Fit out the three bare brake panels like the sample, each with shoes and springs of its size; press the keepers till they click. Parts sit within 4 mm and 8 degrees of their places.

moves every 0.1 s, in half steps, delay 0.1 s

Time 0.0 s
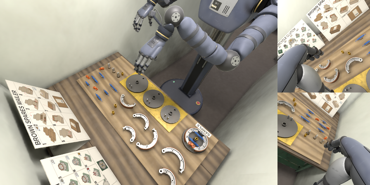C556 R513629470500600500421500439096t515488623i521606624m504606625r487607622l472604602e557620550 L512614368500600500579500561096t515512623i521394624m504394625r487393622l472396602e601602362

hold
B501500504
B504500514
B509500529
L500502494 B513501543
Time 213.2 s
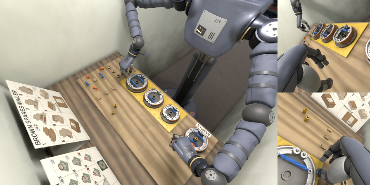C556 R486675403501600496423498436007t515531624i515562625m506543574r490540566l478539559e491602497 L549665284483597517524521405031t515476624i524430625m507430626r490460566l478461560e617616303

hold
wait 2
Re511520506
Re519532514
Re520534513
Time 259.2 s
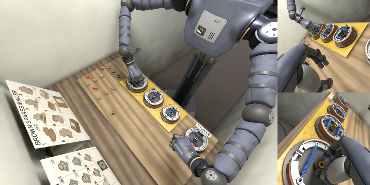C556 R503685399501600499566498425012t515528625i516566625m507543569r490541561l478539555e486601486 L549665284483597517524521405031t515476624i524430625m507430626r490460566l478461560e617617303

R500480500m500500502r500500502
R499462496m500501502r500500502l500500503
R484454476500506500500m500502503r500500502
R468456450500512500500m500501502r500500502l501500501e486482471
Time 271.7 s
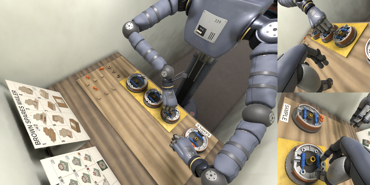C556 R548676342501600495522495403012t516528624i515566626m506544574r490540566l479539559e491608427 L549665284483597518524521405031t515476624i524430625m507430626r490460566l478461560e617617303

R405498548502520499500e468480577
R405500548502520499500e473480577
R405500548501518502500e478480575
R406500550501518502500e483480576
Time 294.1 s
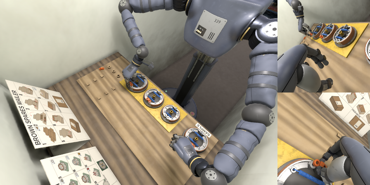C556 R491680389499600501422500437002t516535624i516558626m507545563r490543556l478541551e483602475 L549665284483597517524521405031t515476624i524430625m507430626r490460566l478461560e617617303

R500506500500502500500
R500510500
R500510500500500500500
R500510500
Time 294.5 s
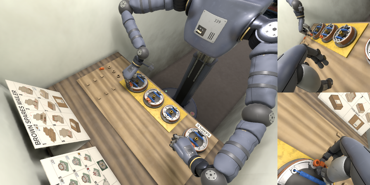C556 R491681389499600501422500438002t516535624i516558626m507545563r490543556l478541551e483603474 L549665284483597517524521405031t515476624i524430625m507430626r490460566l478461560e617617303

R500508500
hold
hold
Rt501508498i501491497
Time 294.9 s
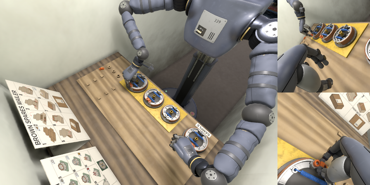C556 R491682389499600501422500438002t515535624i516558626m507545563r490543556l478541551e484603474 L549665284483597517524521405031t515476624i524430625m507430626r490460566l478461560e617617303

Rt500503499i500497499
R500500500t500499500i500501500
Rt500498500i500502500
Rt500497500i500504500
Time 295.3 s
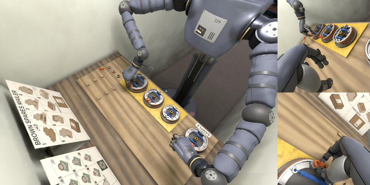C556 R491682389499600501422500438004t515533624i516558626m507545563r490543556l478541551e484604474 L549665284483597517524521405031t515476624i524430625m507430626r490460566l478461560e617617303

Rt501496500i500504500
Rt500494500i499507499m500498503r500498504l500500503
Rt500497500i499505499m500499504r500499503l500499503
Rt500499500m500500506r500498507l501498506
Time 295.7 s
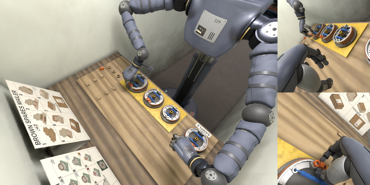C556 R491682389499600501422500438010t515529624i516563626m507545563r490543556l478541552e484604474 L549665284483597517524521405031t515476624i524430625m507430626r490460566l478461560e617617303

Rt500501500i500501500m500500504r500499504
Rm500498505r500500504l500500503
Ri500499500m500498504r500500502l500500502
R500496500r500500502l500500502
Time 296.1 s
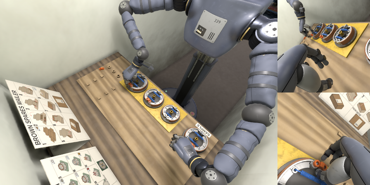C556 R491682389499600501422500438012t515528624i515566626m507544569r490541563l479540557e484604474 L549665284483597517524521405031t515476624i524430625m507430626r490460566l478461560e617617303

R500480500m499500502e496486500
R495466504r500500502e494476507
R473466524500506500500m500501502r500499501
R449476544500510500500r500499501
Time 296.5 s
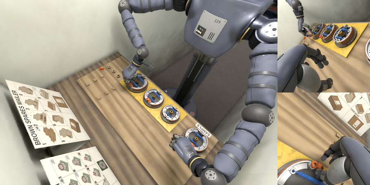C556 R491679389499600501422500438011t515528624i515566625m506542573r490541565l478539559e483601474 L549665284483597517524521405031t515476624i524430625m507430626r490460566l478461560e617617303

R439488552499512498500m500501501
R441496551500510500500
R453500540500508500500
R468500528500506500500
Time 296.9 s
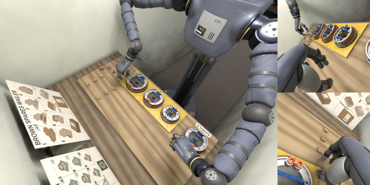C556 R479675399499600501417500444011t515528624i515566625m506543574r490540566l478539559e485596486 L549665284483597517524521405031t515476624i524430625m507430626r490460566l478461560e617617303

R484500513500504500500
hold
R500500500
hold
hold
